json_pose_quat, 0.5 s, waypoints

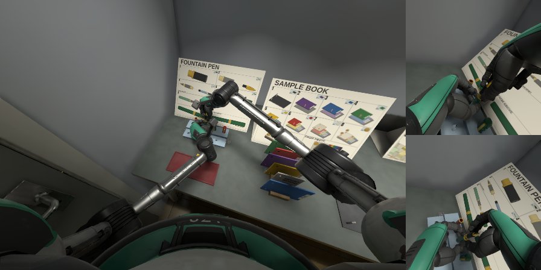R 559 -7 111, 0 0 -100, 89 46 0, 22, tips 15 28 124, 24 65 126, 6 65 126, -10 40 66, -22 39 59. L 554 -1 60, 77 -39 -50, -46 -89 0, 9, tips 15 -34 124, 23 -58 126, 6 -58 125, -10 -43 56, -22 -41 51. Base. Head 1 50. Camera 98 1 572, 60 1 -80, 2 -100 0
{"right": {"position": [0.559, -0.007, 0.111], "rotation": [0.002, 0.519, 0.855, 0.001], "gripper": 0.022, "thumb": [0.015, 0.028, 0.124], "index": [0.024, 0.065, 0.126], "middle": [0.006, 0.065, 0.126], "ring": [-0.010, 0.040, 0.066], "little": [-0.022, 0.039, 0.059]}, "left": {"position": [0.554, -0.001, 0.060], "rotation": [0.116, 0.841, -0.205, 0.487], "gripper": 0.009, "thumb": [0.015, -0.034, 0.124], "index": [0.023, -0.058, 0.126], "middle": [0.006, -0.058, 0.125], "ring": [-0.010, -0.043, 0.056], "little": [-0.022, -0.041, 0.051]}, "base": [0.000, 0.000, 0.000], "head": [0.018, 0.874]}

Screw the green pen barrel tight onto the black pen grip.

{"right": {"position": [0.558, -0.006, 0.111], "rotation": [0.002, 0.519, 0.855, 0.003], "gripper": 0.010, "thumb": [0.015, 0.033, 0.124], "index": [0.024, 0.058, 0.126], "middle": [0.006, 0.059, 0.126], "ring": [-0.010, 0.041, 0.065], "little": [-0.021, 0.040, 0.058]}, "left": {"gripper": 0.000, "thumb": [0.018, -0.049, 0.119], "index": [0.022, -0.049, 0.122], "middle": [0.006, -0.054, 0.123], "little": [-0.021, -0.041, 0.051]}, "head": [0.017, 0.874]}
